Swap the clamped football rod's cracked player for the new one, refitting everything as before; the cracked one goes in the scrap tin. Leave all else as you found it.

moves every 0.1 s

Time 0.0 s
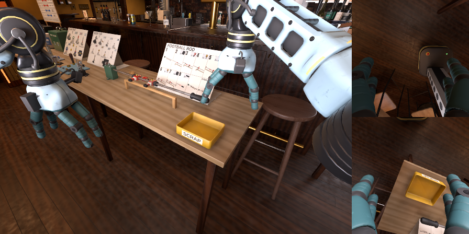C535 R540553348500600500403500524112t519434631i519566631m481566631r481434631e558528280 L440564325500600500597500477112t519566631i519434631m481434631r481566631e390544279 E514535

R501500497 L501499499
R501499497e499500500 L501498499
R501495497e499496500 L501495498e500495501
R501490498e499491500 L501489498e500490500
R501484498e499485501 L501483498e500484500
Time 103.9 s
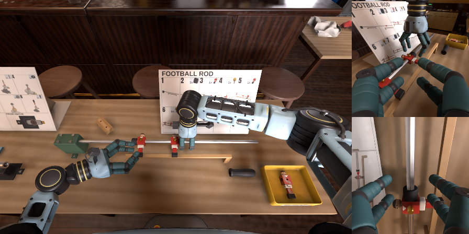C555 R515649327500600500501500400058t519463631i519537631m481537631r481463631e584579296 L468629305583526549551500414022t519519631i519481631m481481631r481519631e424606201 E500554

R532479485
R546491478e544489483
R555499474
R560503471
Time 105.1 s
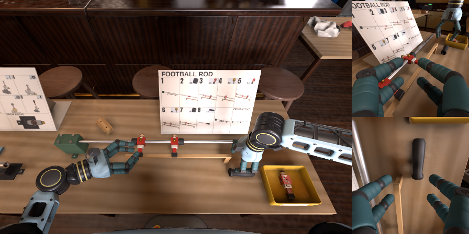C555 R566646304500600501500501400058t519463631i519537631m481537631r481464631e625566263 L468630305583526549551500414022t519519631i519481631m481481631r481519631e424606202 E500554

R525502487
R517501491
R512500493
R507500496500500500500
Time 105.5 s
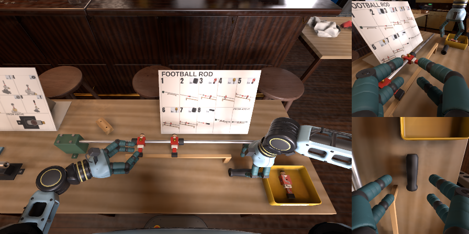C555 R573646301500600500500500400058t519463631i519537631m481537631r481464631e628563256 L468630305583526549551500414022t519519631i519481631m481481631r481519631e424606202 E500554

hold
hold
hold
hold
R499506498t500502500i500497500m500497500r500503500
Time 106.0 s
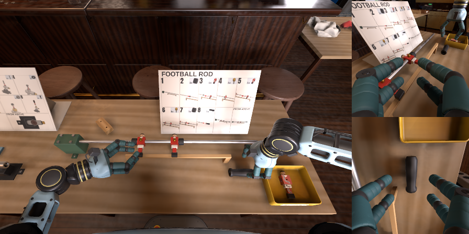C555 R574646301500600500500500400058t519463631i519537631m481537631r481464631e629562255 L468630305583526549551500414022t519519631i519481631m481481631r481519631e424606202 E500554

R499514498t500507499i500489499m500489499r500511499
R498528498t500502500i500496500m500496500r500504500
R498538498500501500500t500509499i500487498m500487498r500513498
R498541498t500499500i500502500m500502500r500497500
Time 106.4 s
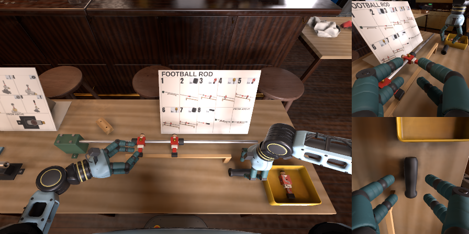C555 R574654300500600500500500400046t519468631i519530631m481530631r481470631e627566258 L468630305583526549551500414022t519519631i519481631m481481631r481519631e424606202 E500554

R498538498t500499500m500503500
R499529498
R499521498
R500514499
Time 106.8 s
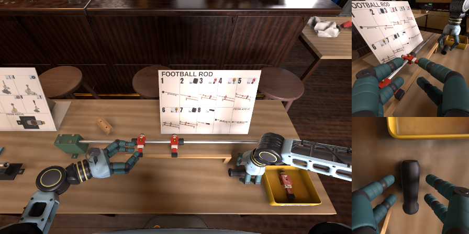C555 R573664300500600499499499400048t519467631i519532631m481532631r481468631e625570260 L468630305583526549551500414022t519519631i519481631m481481631r481519631e424606202 E500554

R500509499
R500505499
hold
hold
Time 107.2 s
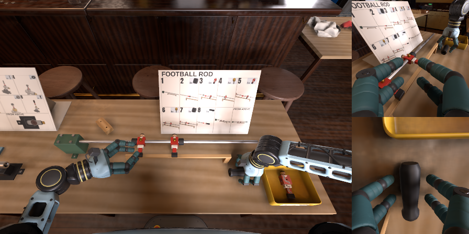C555 R574668300500600500499500400049t519467631i519533631m481533631r481467631e625572261 L468630305583526549551500414022t519519631i519481631m481481631r481519631e424606202 E500554

hold
Rt500505500i500495500m500495500r500505500
hold
hold
Rt500505500i500495500m500495500r500505500
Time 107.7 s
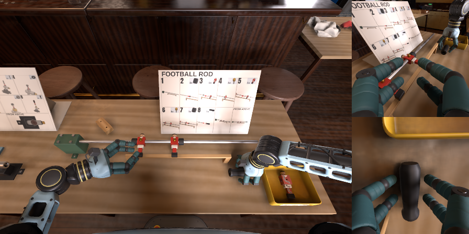C555 R574668300500600500499500400041t519471631i519529631m481529631r481471631e625572261 L468630305583526549551500414022t519519631i519481631m481481631r481519631e424606202 E500554

Rt500504500i500495500m500495500r500505500
Rt500505500i500495500m500495500r500505500
Rt500504500i500495500m500495500r500505500
Rt500504500i500495500m500495500r500505500
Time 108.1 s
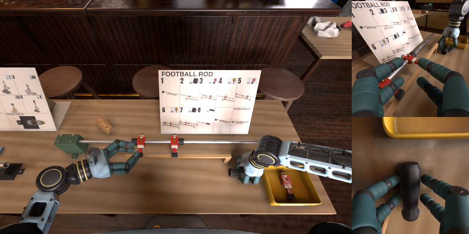C555 R574668300500600500499500400031t519477631i519524631m481524631r481476631e625572261 L468630305583526549551500414022t519519631i519481631m481481631r481519631e424606202 E500554

Rt500504500i500495500m500495500r500505500
Rt500499500i500501500m500495500r500505500
Rt500502499i500496499m500497499r500503499
Rt500508498i500487496m500488496r500512496
R499498500t500514495i500478492m500480492r500520492
R499492500t500515495i500476491m500478491r500522491
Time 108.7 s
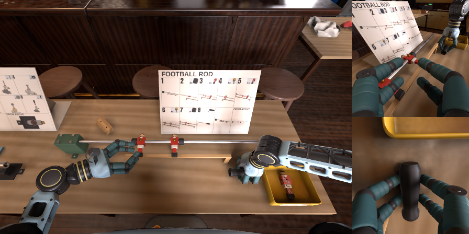C555 R574668300500600500499500400026t519479631i519521631m481520631r481480631e625572261 L468630305583526549551500414022t519519631i519481631m481481631r481519631e424606202 E500554

R500484499
R504470499
R511460498
R528464498
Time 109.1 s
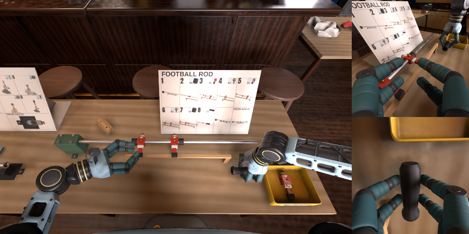C555 R574662300500600500499500400026t519479630i519521631m481520631r481480631e627567258 L468630305583526549551500414022t519519631i519481631m481481631r481519631e424606202 E500554

R544474499
R558486500
R564493503
R563497512
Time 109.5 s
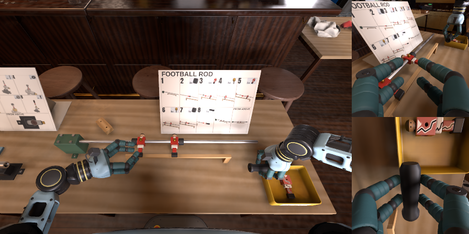C555 R592653300500600500499500400025t519479630i519521631m481520631r481480631e631559248 L468630305583526549551500414022t519519631i519481631m481481631r481519631e424606202 E500554

R557499524
R541499541
R525499552
R510498553501499499500e490515536
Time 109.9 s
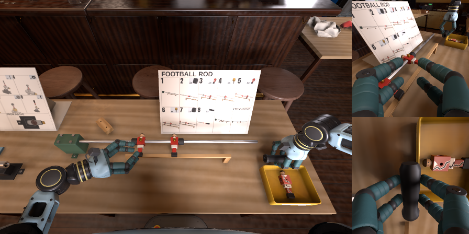C555 R607653312499600499499499400025t519479630i519521631m481520631r481480631e630560250 L468630305583526550551500414022t519519631i519481631m481481631r481519631e424606202 E500554

R501499546
R497498535
R496498525
R496498516
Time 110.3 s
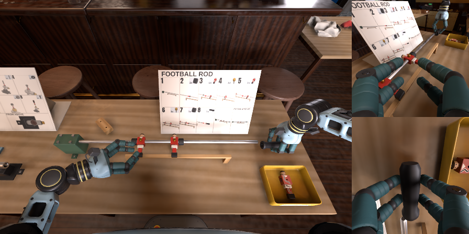C555 R608653324500600499500499400025t519479630i519521631m481520631r481480631e627563259 L468630305583527549551500414022t519519631i519481631m481481631r481519631e424606202 E500554

R498499510
R499499505
hold
hold
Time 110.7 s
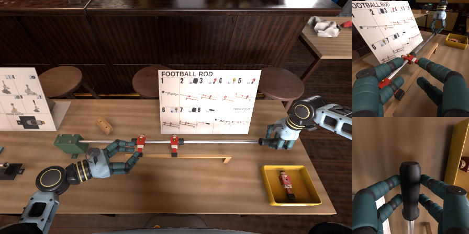C555 R607653328500600500500500400025t519479630i519521631m481520631r481480631e626564262 L468630305583526549551500414022t519519631i519481631m481481631r481519631e424606202 E500554

hold
hold
R495500499
R491500499
R487500499
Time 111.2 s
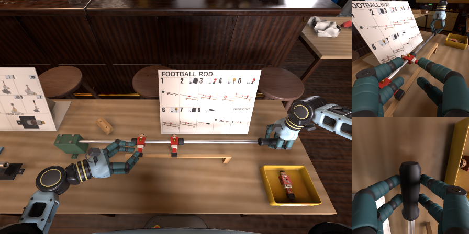C555 R606653328500600500500500400025t519479630i519521631m481520631r481480631e626564262 L468630305583526549551500414022t519519631i519481631m481481631r481519631e424606202 E500554

R483499499
R476499499
R470499499
R467499499
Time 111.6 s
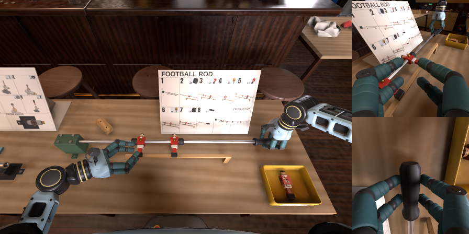C555 R599653328500600500500500400025t519479630i519521631m481520631r481480631e625565264 L468630305583526549551500414022t519519631i519481631m481481631r481519631e424606202 E500554

R468499499
R473500499
R479500499
R485500499
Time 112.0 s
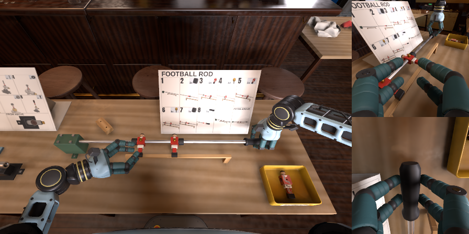C555 R591653328501600500500500400025t519479630i519521631m481520631r481480631e624567266 L468630305583526549551500414022t519519631i519481631m481481631r481519631e424606202 E500554

R490499499
R492499499500500501500
hold
R495500499
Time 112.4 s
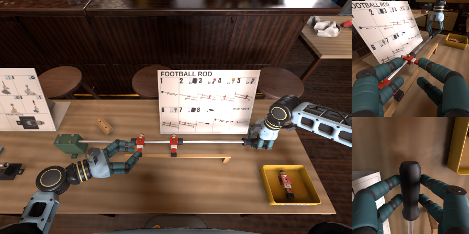C555 R588653328500600500500500400025t519479630i519521631m481520631r481480630e622567267 L468629305583527549551500414022t519519631i519481631m481481631r481519631e423606202 E500554

R498500499
R499500499
R500500499
R500500499
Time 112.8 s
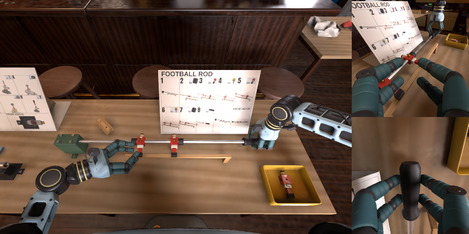C555 R589653328500600500500500400025t519479630i519521631m481520631r481480631e623567267 L468630305583526549551500414022t519519631i519481631m481481631r481519631e424606202 E500554

hold
hold
R499499499
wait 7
Rt500509498i500483494m500485495r500515495
Rt500503500i500495499m500495499r500504499
Rt500499500i500501500m500501500r500499500
Rt500497500i500504500m500503500r500497500
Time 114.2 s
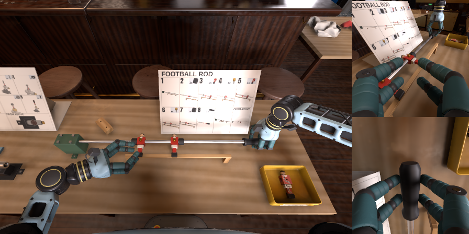C555 R589653328500600500500500400028t519478631i519522631m481521631r481479631e623567266 L468630305583526549551500414022t519519631i519481631m481481631r481519631e424606202 E500554

Rt500495500i500506500m500506500r500494500
Rt500488500i500512500m500513500r500487500
Rt500490500i500509500m500511500r500489500
Rt500494500r500493500
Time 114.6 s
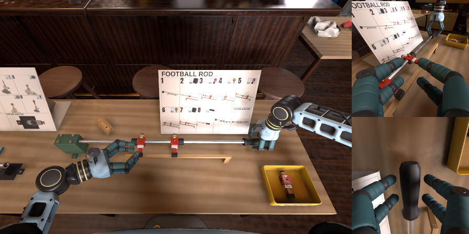C555 R589653328500600500500500400046t519468631i519531631m481530631r481470631e623567266 L468630305583526549551500414022t519519631i519481631m481481631r481519631e424606202 E500554

Rm500503500
hold
R500498499
R500493499
R500485499
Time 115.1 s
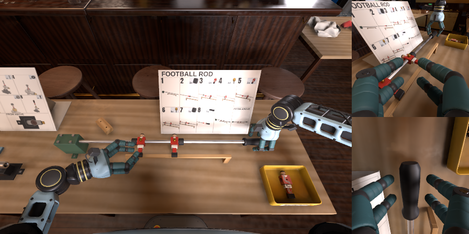C555 R589652328500600500500500400050t519467631i519533631m481533631r481468631e624566266 L468630305583526549551500414022t519519631i519481631m481481631r481519631e424606202 E500554

R501471495
R502459489
R504454476
R506454463
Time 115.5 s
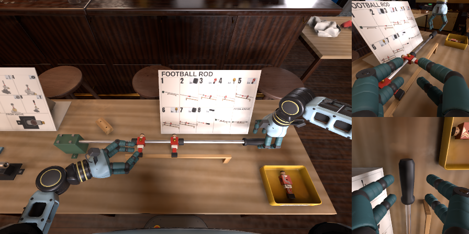C555 R590641324500600501500501400050t519467631i519533631m481533631r481467631e627562261 L468630305583526549551500414022t519519631i519481631m481481631r481519631e424606202 E500554

R508457455
R508461453
R507467459
R505474466
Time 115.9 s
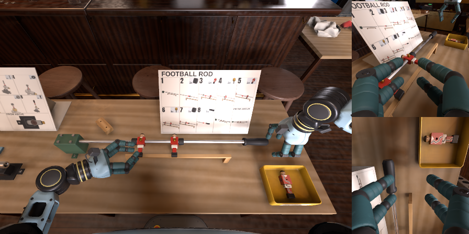C555 R593628311500600501500501400050t519467631i519533631m481533631r481467631e631554247 L468630305583526549551500414022t519519631i519481631m481481631r481519631e424606202 E500554

R503481476
R503486483
R502491488
R501494492
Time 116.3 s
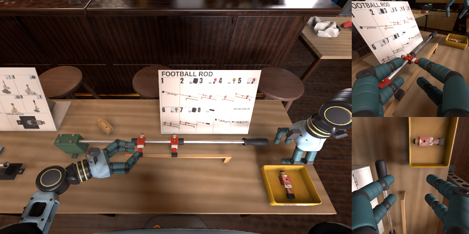C555 R594623304500600501500501400050t519467631i519533631m481533631r481467631e632550239 L468630305583526549551500414022t519519631i519481631m481481631r481519631e424606202 E500554

R500496495
hold
hold
hold
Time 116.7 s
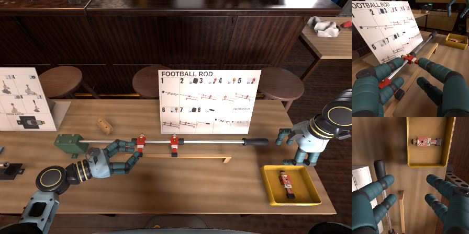C555 R594622303500600500500500400050t519467631i519533631m481533631r481467631e632550238 L468630305583526549551500414022t519519631i519481631m481481631r481519631e424606202 E500554

hold
hold
hold
hold
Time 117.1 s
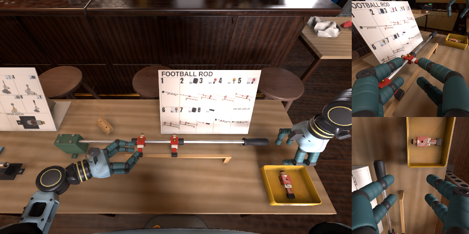C555 R594622303500600500500500400050t519467631i519533631m481533631r481467631e632550238 L468630305583526549551500414022t519519631i519481631m481481631r481519631e424606202 E500554

hold
hold
hold
hold
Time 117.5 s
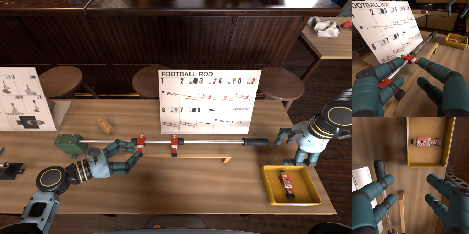C555 R594622303500600500500500400050t519467631i519533631m481533631r481467631e632550238 L468630305583526549551500414022t519519631i519481631m481481631r481519631e424606202 E500554

done
